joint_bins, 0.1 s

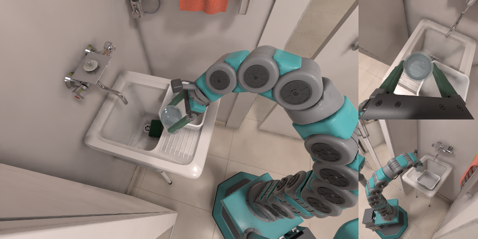R joints -19 0 2 15 23 31 137, 435 264 955, 23 57 -79, 92 -38 0, 70. Torso joints 204. Camera 177 336 1466, 42 -16 -89, -47 -88 -6

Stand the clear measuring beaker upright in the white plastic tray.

131 129 129 125 127 130 131 217 128
